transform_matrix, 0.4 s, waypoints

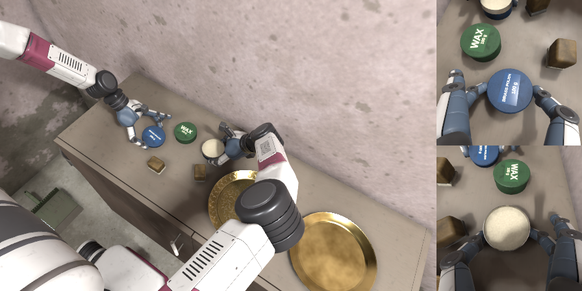R 663 -59 19, -5 64 -77, 99 12 4, 68, tips 0 -47 145, 23 77 145, 0 39 147, -23 87 140. L 583 164 25, 13 -56 -82, -99 -14 -6, 75, tips 0 48 145, 23 -86 142, 0 -44 147, -23 -81 144. Camera 231 -312 837, 46 27 -84, 55 -84 3
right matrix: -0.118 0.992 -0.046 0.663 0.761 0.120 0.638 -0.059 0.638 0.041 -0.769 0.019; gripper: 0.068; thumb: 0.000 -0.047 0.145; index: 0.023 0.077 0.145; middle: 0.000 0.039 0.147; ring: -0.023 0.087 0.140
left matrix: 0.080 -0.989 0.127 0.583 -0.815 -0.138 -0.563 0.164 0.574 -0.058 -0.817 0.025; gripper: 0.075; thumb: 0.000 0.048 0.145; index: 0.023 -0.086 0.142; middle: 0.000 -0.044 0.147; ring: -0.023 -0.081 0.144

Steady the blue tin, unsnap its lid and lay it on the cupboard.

right matrix: -0.111 0.992 -0.057 0.663 0.760 0.121 0.638 -0.059 0.640 0.028 -0.768 0.018; gripper: 0.053; thumb: 0.000 -0.035 0.144; middle: 0.000 0.022 0.144; ring: -0.023 0.082 0.143
left matrix: 0.080 -0.989 0.125 0.583 -0.815 -0.137 -0.563 0.164 0.573 -0.057 -0.817 0.018; gripper: 0.060; thumb: 0.000 0.037 0.145; index: 0.023 -0.089 0.140; middle: 0.000 -0.026 0.144; ring: -0.023 -0.080 0.145
